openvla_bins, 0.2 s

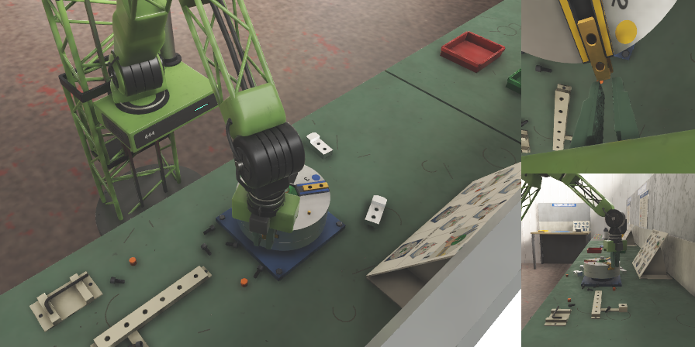R 6 138 892, -2 70 72, 95 23 -20, 13. Base. Camera 838, 2 -70 -72

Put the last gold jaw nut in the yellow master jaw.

129 127 130 128 128 128 2 128 128 128
